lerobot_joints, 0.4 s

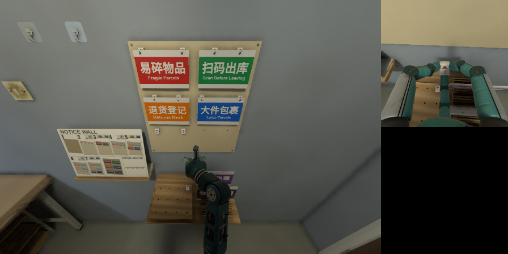R joints -79 17 125 47 -71 105, 86 533 232, 1 85 -53, 86 -28 -43, 20, tips 0 -18 152, 17 10 152, -16 9 152. Torso joints 594. Base. Head 86 33. Camera 36 89 734, 6 84 -54, 100 -7 0
{"j1.pos": -78.7, "j2.pos": 17.4, "j3.pos": 125.0, "j4.pos": 47.3, "j5.pos": -70.7, "j6.pos": 105.5, "grip.pos": 14, "thumb_x.pos": 0.0, "thumb_y.pos": -18.0, "thumb_z.pos": 151.9, "index_x.pos": 16.6, "index_y.pos": 9.6, "index_z.pos": 152.0, "middle_x.pos": -15.9, "middle_y.pos": 9.2, "middle_z.pos": 151.8, "t1.pos": 594.1, "forward.pos": 0.0, "left.pos": 0.0, "turn_left.pos": 0.0, "pan.pos": 86.0, "tilt.pos": 33.0}

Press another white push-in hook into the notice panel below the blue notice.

{"j1.pos": -75.1, "j2.pos": 15.6, "j3.pos": 125.5, "j4.pos": 56.0, "j5.pos": -61.5, "j6.pos": 93.1, "grip.pos": 4, "thumb_x.pos": 0.0, "thumb_y.pos": 4.0, "thumb_z.pos": 139.9, "index_x.pos": -11.3, "index_y.pos": -6.4, "index_z.pos": 133.0, "middle_x.pos": 11.0, "middle_y.pos": -6.8, "middle_z.pos": 133.8, "t1.pos": 594.1, "forward.pos": 0.0, "left.pos": 0.0, "turn_left.pos": 0.0, "pan.pos": 86.0, "tilt.pos": 33.0}
